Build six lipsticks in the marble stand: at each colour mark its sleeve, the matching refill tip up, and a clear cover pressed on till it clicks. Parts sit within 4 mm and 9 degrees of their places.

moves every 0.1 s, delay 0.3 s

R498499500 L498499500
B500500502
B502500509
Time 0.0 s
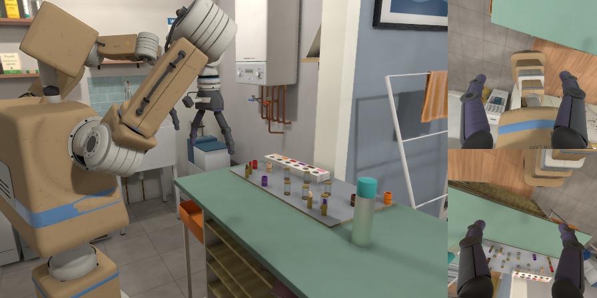C516 R490555455500600500426500568126t500426646i500574647e492487400 L444555529500600500573500432126t500575646i500426647e388489515

B503499518
B505499527
B507499535
B508498543
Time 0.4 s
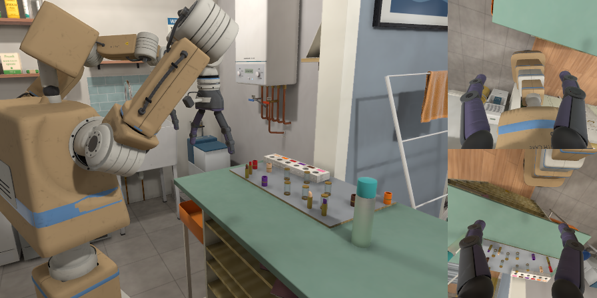C516 R490555458500600500425500566126t500426646i500574647e493487403 L443555531500600500575500434126t500575646i500426647e387489515

B509498551
B511498558
R498498499 B512498564
B512498568
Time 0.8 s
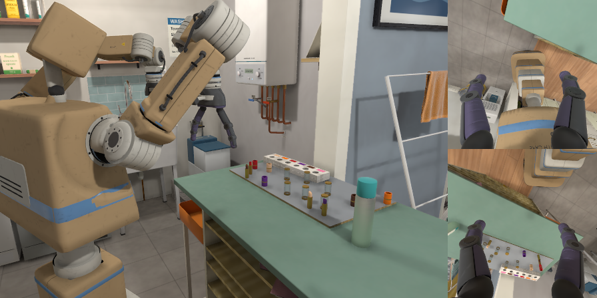C516 R491555473500600500417500556126t500426646i500574647e500487419 L434555539500600500583500444126t500575646i500426647e380489516

B513498573
B515498577
B516497582
B515497581
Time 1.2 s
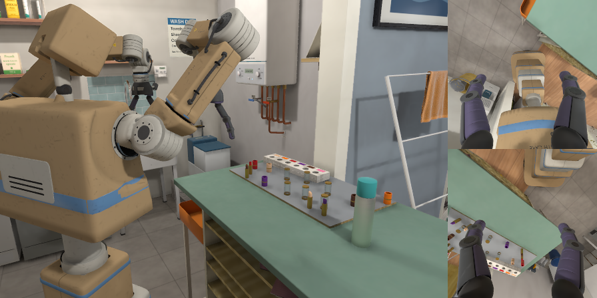C516 R487555496500600500407500538126t500426646i500574647e507487445 L418555550500600500592500462126t500575646i500426647e369489517

B515498581
B515498582
B515498581
B514498577
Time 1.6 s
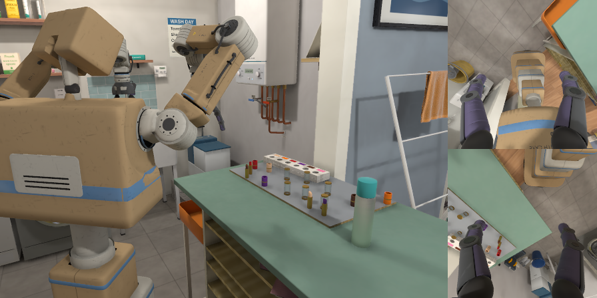C516 R476555523500600500401500514126t500426646i500574647e508487479 L396555558500600500599500485126t500575646i500426647e357489514

B514498574
B513498570
B511498564
B510498559
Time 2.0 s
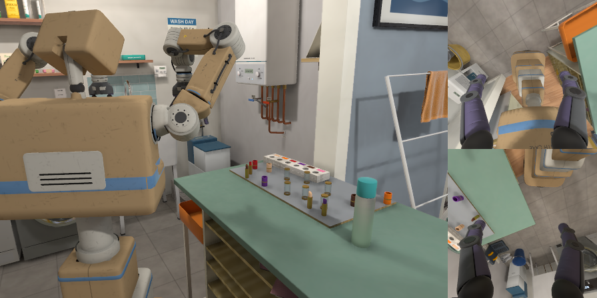C516 R459555546500600500400500490126t500426646i500574647e501487510 L373555561500600500600500509126t500575646i500426647e346489509

B510498551
B509498544
B506499536
B505499529
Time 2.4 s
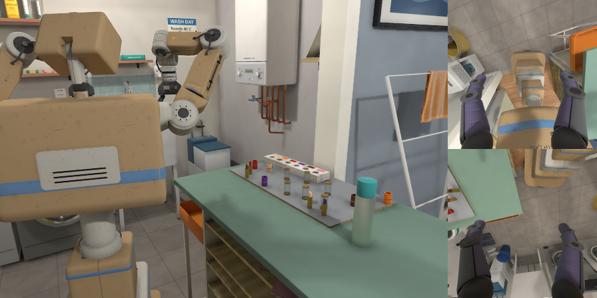C516 R443555559500600500404500472126t500426646i500574647e491487532 L356555559500600500596500527126t500575646i500426647e338489503

B503499519
B502499510
hold
hold
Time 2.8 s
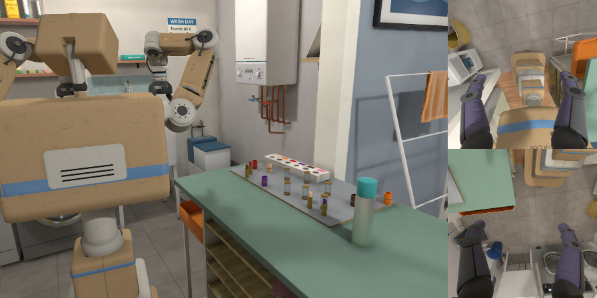C516 R435555565500600500407500464126t500426646i500574647e485487542 L348555557500600500593500536126t500575646i500426647e335489500

hold
hold
R506500500500498499500t500512500i500488500e502499497
R515502503499495499500e507497493
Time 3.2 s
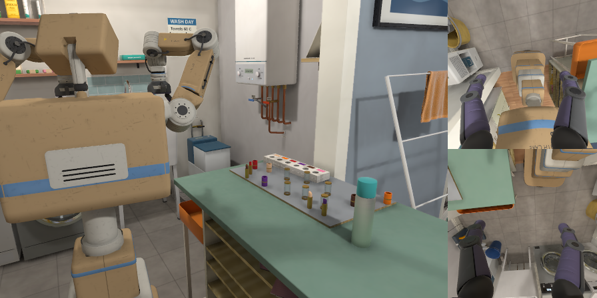C516 R434555566500600500407500463126t500426646i500574647e484487543 L348555557500600500593500536126t500575646i500426647e335489500

R527505506498492498500t500510499i500489499e512495487
R538508508498489497500t500507499i500490499e514494483
R545511510498486497500t500506500i500489500e515496483
R548513511498485497500t500506500i500488500e514501490
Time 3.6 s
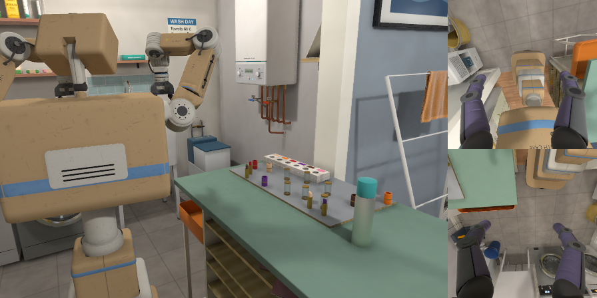C516 R441556567501600498410500457107t500438646i500561647e488485540 L347555557500600500593500536126t500575646i500426647e335489500

R549517511498485496500t500506500i500488500e514505497
R547519511498486496500t500507500i500488500e510504498
R547520511498486496500t500508500i500488500e508505500
R548520511498485495500t500508500i500488500
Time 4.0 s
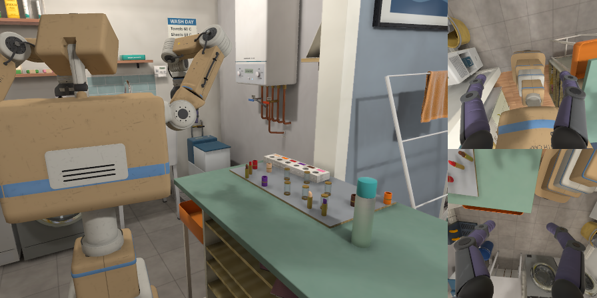C516 R462563572505600495421501439085t500446646i500548647e495486534 L348555557500600500593500536126t500575646i500426647e335489500

R549520511498485495500t500508500i500488500
R549521512498485496500t500508500i500488500
R549521512498485496500t500509500i500495500
R550520512499485495500t500512500i500495500
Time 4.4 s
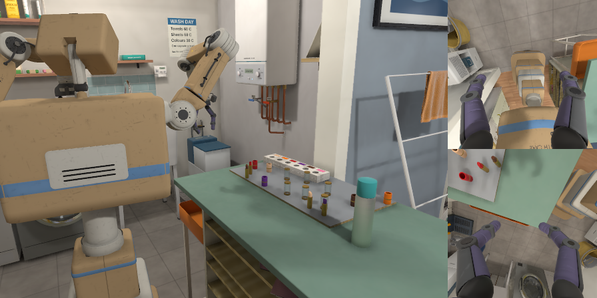C516 R483572577511599493436502423062t500455646i500534647e500489534 L347555557500600500593500536126t500575646i500426647e335489500

R549518511499485495500t500512500
R548515511498485495500t500501500
R546512511498486495500t500505498i500489497
R542508510499487496500t500505500i500499500
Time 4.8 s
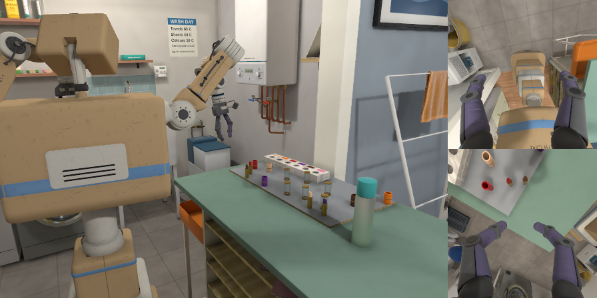C516 R505582582518598492455501411041t500469646i500526647e505494537 L348555557500600500593500536126t500575646i500426647e335489500

R533505507499490497500t500508499i500492498
R520502504500494497500t500502501i500505501
R509500502500497498500i500504501
hold
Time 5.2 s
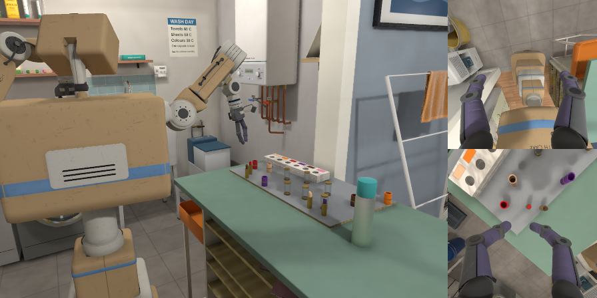C516 R523587586523597493472499404030t500475645i500521646e506498540 L348555557500600500593500536126t500575646i500426647e335489500

hold
hold
hold
hold
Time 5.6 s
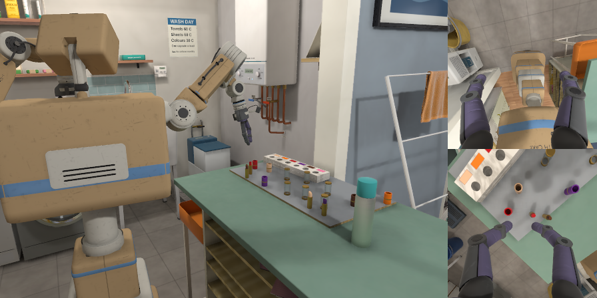C516 R525587587525597493474499403033t500474646i500524647e506498540 L347555557500600500593500536126t500575646i500426647e335489500

R498497498
R498497497
hold
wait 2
R501502501500498500500
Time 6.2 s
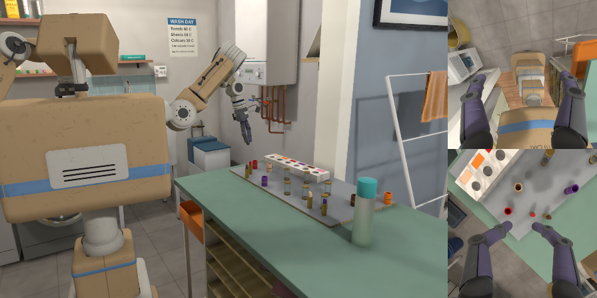C516 R525587587525597493474500403034t500474646i500524647e506498540 L347555557500600500593500536126t500575646i500426647e335489500

R503507503501495500500
R507516508501492500500
R510523512500489500500
R512526513500487500500
R511525513501487500500
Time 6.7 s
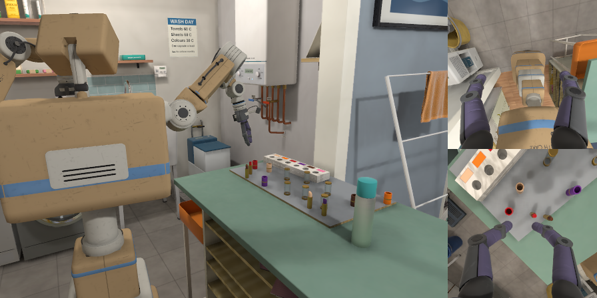C516 R526589588525597495479500402034t500474646i500525647e507500542 L347555557500600500593500536126t500575646i500426647e335489500

R508517509501491500500
R505510505501494500500
R501503501
hold
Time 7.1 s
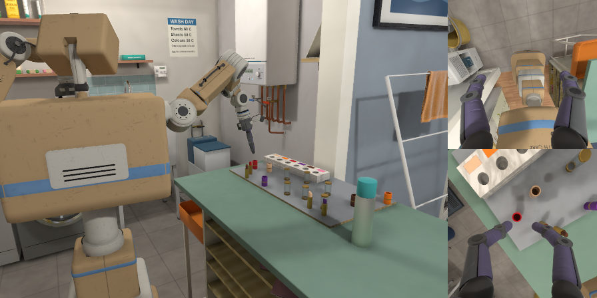C516 R531601595525597498497499400034t500474646i500525647e508507546 L348555557500600500593500536126t500575646i500426647e335489500

hold
hold
R500509499
R500519499
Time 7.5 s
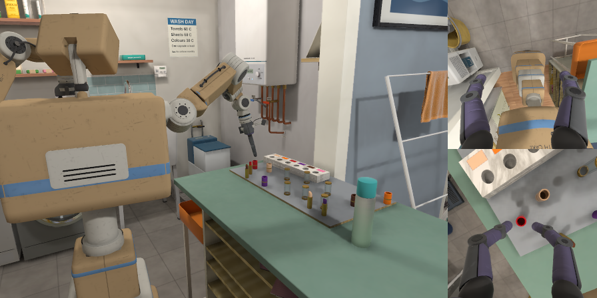C516 R532603596525597500500500400034t500474646i500525647e508508546 L347555557500600500593500536126t500575646i500426647e335489500

R499520499
R499517499t500505500i500495500
R499511498
R500505498t500505500i500495500
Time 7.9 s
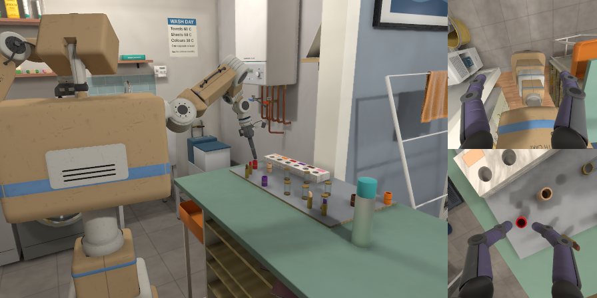C516 R532609596525597500500500400034t500474646i500525647e509511549 L348555557500600500593500536126t500575646i500426647e335489500

R499501498t500505500i500495500
Rt500505500i500495500
Rt500501500i500499500
R500498498t500503499i500494498
